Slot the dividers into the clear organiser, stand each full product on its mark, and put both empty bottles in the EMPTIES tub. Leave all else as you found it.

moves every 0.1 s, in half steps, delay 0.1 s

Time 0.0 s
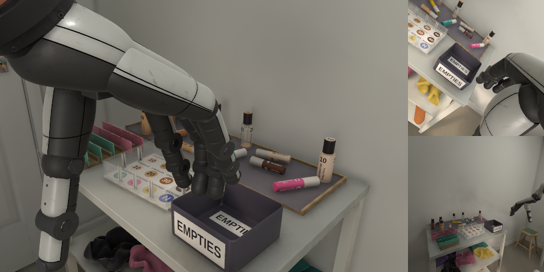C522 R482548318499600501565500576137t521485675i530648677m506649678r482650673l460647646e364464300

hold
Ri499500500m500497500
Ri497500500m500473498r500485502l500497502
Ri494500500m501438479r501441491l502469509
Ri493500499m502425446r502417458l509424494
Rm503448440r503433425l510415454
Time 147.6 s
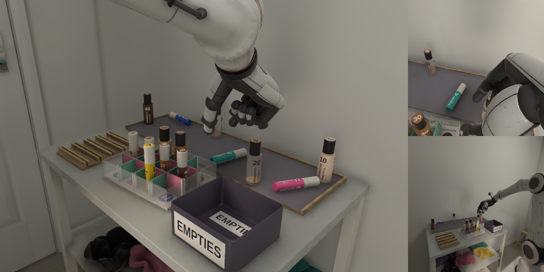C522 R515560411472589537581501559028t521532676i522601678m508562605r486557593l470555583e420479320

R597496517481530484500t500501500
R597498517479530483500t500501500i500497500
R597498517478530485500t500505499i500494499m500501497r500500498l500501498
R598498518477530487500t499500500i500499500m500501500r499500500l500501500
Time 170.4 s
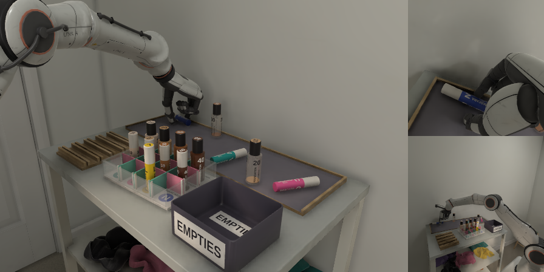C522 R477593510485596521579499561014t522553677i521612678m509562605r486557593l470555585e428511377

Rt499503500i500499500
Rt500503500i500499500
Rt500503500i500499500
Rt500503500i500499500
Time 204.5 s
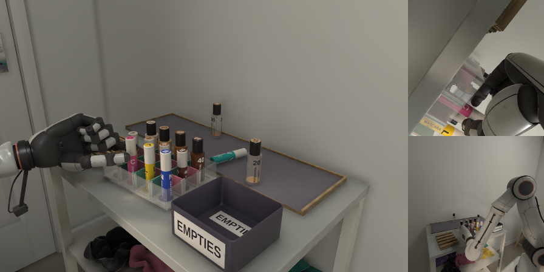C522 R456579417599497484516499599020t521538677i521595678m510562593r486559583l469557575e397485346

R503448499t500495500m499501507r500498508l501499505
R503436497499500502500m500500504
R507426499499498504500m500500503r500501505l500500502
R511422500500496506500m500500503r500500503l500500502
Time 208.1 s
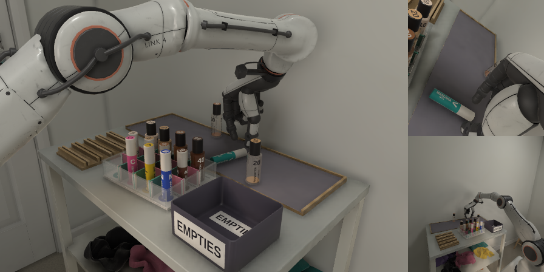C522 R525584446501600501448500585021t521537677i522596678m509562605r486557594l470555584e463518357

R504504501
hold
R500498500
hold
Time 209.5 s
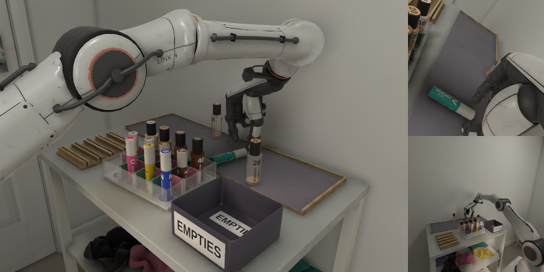C522 R525584447500600501447500585021t521537677i522596678m509562605r486557594l470555584e465521358

R493514512497500501500
R491522516t500502500i500496500
R494526510t500508500i500491500
R497526503t500504500i500494500r500500499
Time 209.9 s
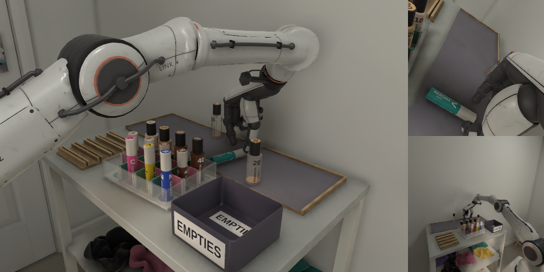C522 R524590450500600499447501585013t522542677i522591679m509562605r486557594l470555584e465524360

R498520499t500505499i500495498m500500499r500500498l500500499
R498512499t499501500i500497500m500500501r499500500l500500501
Rt499503500i500496500l500500501
Rr500500501
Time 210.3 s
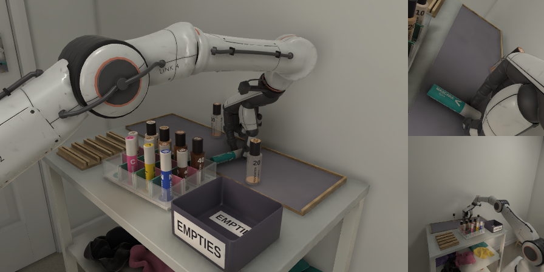C522 R523593450500600499447500585008t521545676i522586678m509562606r485557594l470556585e465524360

Rt500504500
Rt501500500
Rt501504499i501495499m500500499r500500498l500500499
Rt501508497i502490497m500499495r500500496l501500496
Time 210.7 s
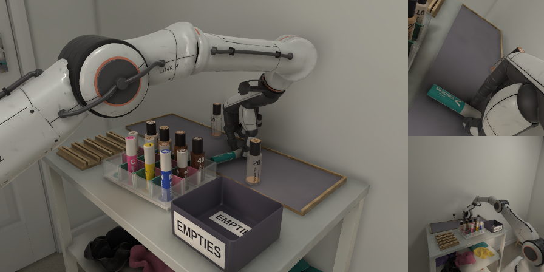C522 R523592450500600499447500585007t521545677i522585678m509562606r486557594l470555585e465523360

Rt501512496i502488496r500500496
Rm500500495r500500496l501501496
Rt501512497i501490497m500500495r500500496l501501496
Rr500500496
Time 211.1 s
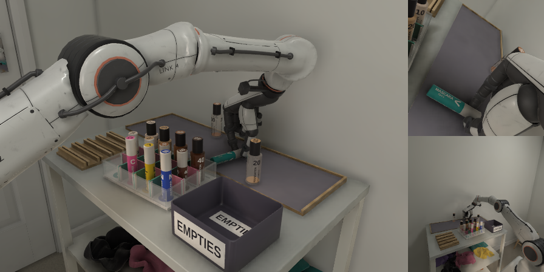C522 R523592450500600500447500585005t521546676i523583677m509562599r486557588l470556579e465523360

Rm500500496r500501496l500501497
Rm500500496r500501496l500501497
R499494497
R499486497m500500496r499501496l500501497
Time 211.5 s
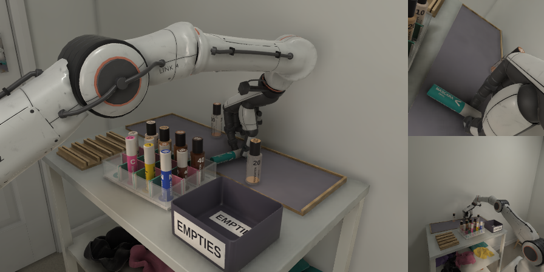C522 R523592450500600499447500585005t521547676i522584678m510562594r486557583l470558575e465523360

R498470499
R496454499m500501497r499502498l500501498
R489440496501502496500
R480428492502504490500m500502498r500502499l500501499
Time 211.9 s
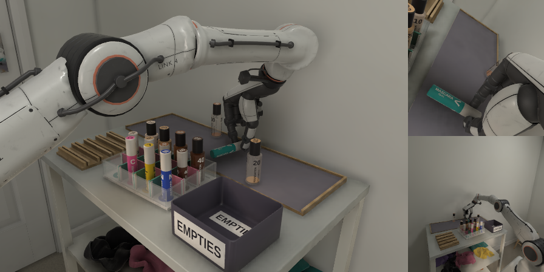C522 R523584450501600500447500585005t521547676i522584678m510563591r486559581l469559573e463520359

R470426490502506484500
R461434489502508479500r500502499
R458442487503510477500
R450444484504510474500
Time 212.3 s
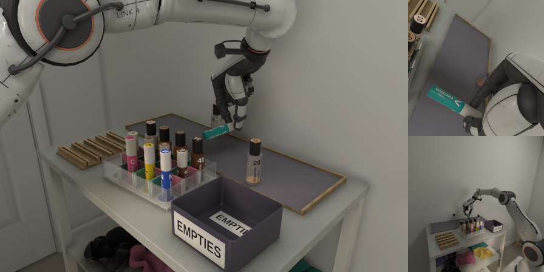C522 R516569448515599501453506588006t521547676i522584678m510564589r486561580l469560572e449500351

R445444482504510469500
R440446482502508468500
R442448483502508468500
R442450483502508468500
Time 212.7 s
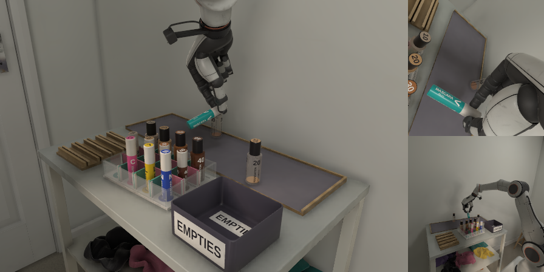C522 R505558444538592501462515591006t521547676i522584678m510564589r486561580l469560572e428485338

R443452481501508470500
R444456484501508470500
R442458483501508470500
R440462482503508471500
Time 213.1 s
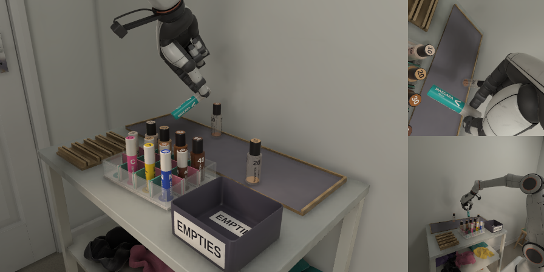C522 R492547440561579498474522594006t521547676i522584678m510564589r486561580l469560572e413479326

R443468481503508471500
R443474481503506471500
R445476482505506472500
R445480482507508473500
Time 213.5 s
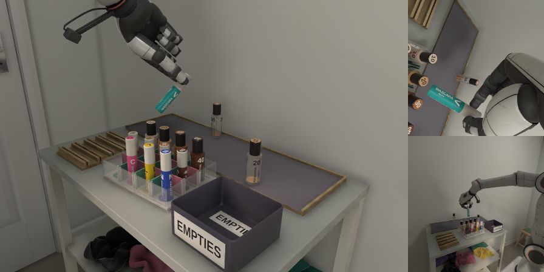C522 R482541437575566498483523596006t521547676i522584678m510564589r486561580l469560572e404477313

R445486482509508473500
R445490482509508471500
R447492481509508471500
R448496484509508471500
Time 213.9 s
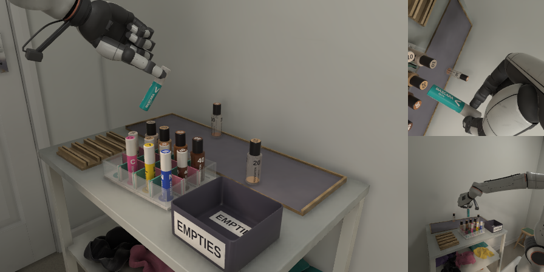C522 R469538433589546497494519598006t521547676i522584678m510564589r486561580l469560572e403477304

R448502484511510472500
R450504484511510472500
R450504484510512470500
R448508484510512470500
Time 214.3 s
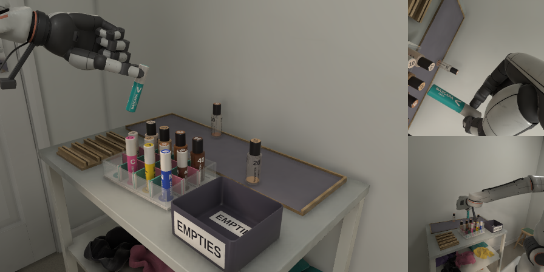C522 R460538430596529494503511599006t521547676i522584678m510564589r486561580l469560572e404477303

R448516485510514470500
R454534486507514471500
R458556487505514472500
R470570490504512478500
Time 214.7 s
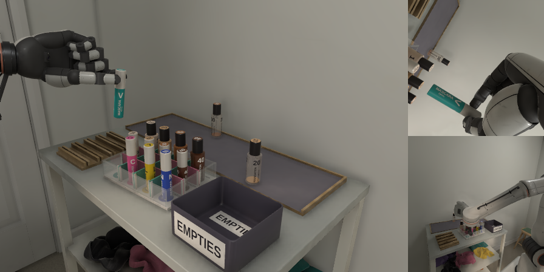C522 R448545426599507487513501599006t521547676i522584678m510564589r486561580l469560572e403477316

R481578493501508486500
R493572495499506491500
R499562497
R501544498
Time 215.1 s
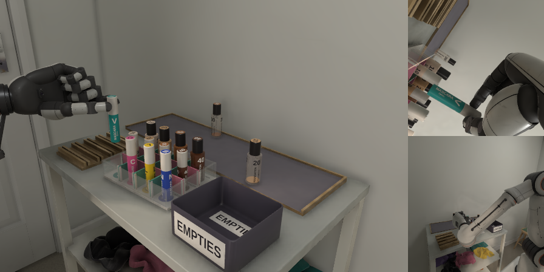C522 R446559426599501484516500599006t521547676i522584678m510564589r486561580l469560572e398480332

R501528496
hold
hold
hold
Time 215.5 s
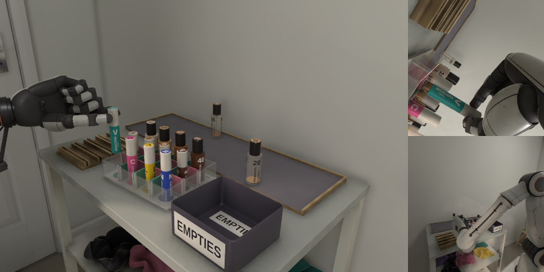C522 R446562426599501484516500599006t521547676i522584678m510564589r486561580l469560572e397480335

R501500498
hold
R503506497499500502500
R506512496500500504500
R506530496
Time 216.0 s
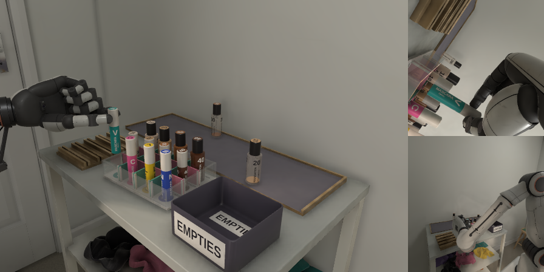C522 R446563425599502484516501599006t521547676i522584678m510564589r486561580l469560572e397480335

R503546499
R500550500t500511497
R501546498
R501532498
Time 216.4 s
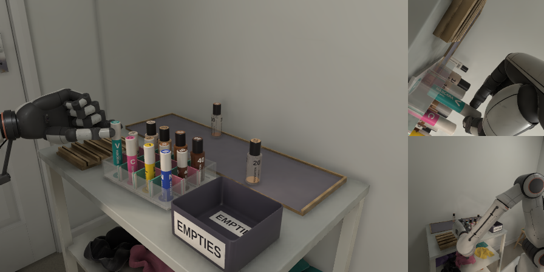C522 R447573425599503484516500599006t521547676i522584678m510564589r486561580l469560572e395483343

R501520498
hold
R501502498
hold
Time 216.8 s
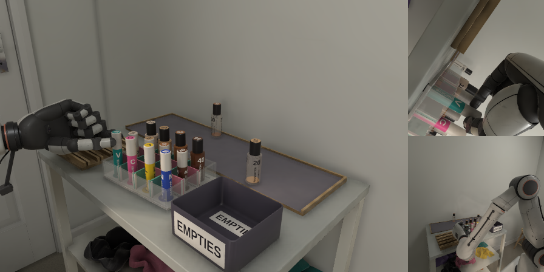C522 R447576425599503484516500599006t520547676i522584678m510564589r486561580l469560572e394484345

hold
R501500498t502508498i502491497
R501498498t501503499i501497499
Rt500499500i500501500
hold
Rt499498500i499502500
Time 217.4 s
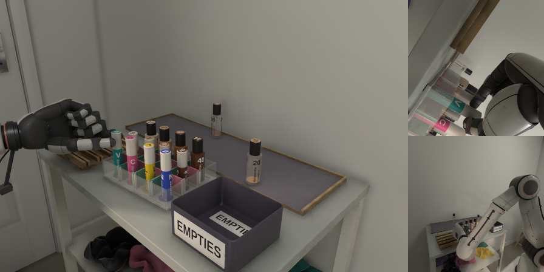C522 R447576425599503484516500599009t520545676i522585678m510564589r486561580l469560572e394484345

R501496498t500498500i500502500
R501490498t500495500i499506500m500499502r500499501l500499501
R503482499t501490500i499512500m500497505r500496504l501497504
R503464497t501490500i499512500m499499505r500497509l502496506
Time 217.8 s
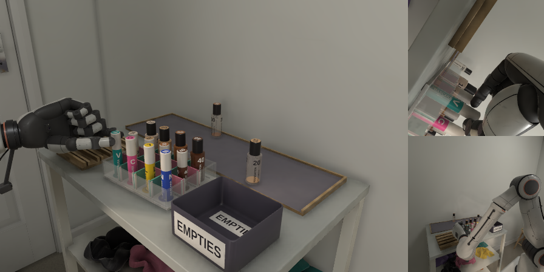C522 R447573425599503484516501599020t521537676i521595678m510562593r486558583l469557575e395484344

R506444496501500503500m499499510l501498507
R512428496501500507500r500500505
R522424494502500512500m500501506r500500503l500500502
R540430492503500520500t500500501m500500503r500500503l501500502
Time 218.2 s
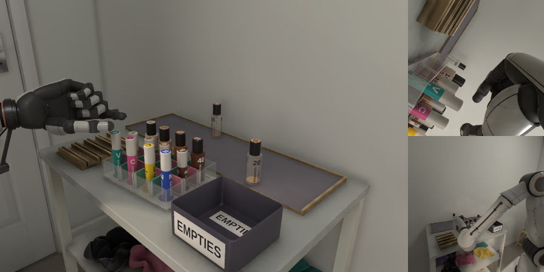C522 R449561425598508484516501599027t521533676i521601678m509561601r486557590l469556581e399479329

R556444490506502528500m500500503r500500503l501500502
R566466490506502533500m500500503r500500503l500500503
R569488489507500535500t501501500i500498500m500501503l500500503
R571498490507498537500t501505499i501496499m500501501l500500501
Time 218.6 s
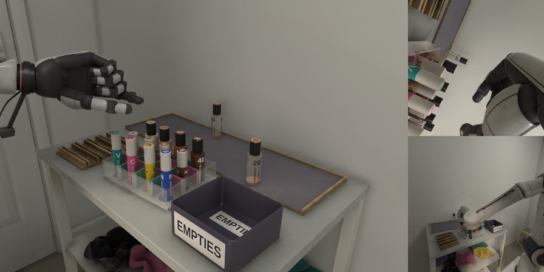C522 R462555423593531483518501598027t521533677i521600678m509562605r486557593l469556584e404477312

R572500488507498537500t500501500i500498500m500500501l501500501
R574502489509500538500t500503500i500498500l501500500
R572502488509500538500t500505499i500495499m500500497r500500497l501500497
R567502488507500535500t500501500i499500500m499500500r500499500l500499500
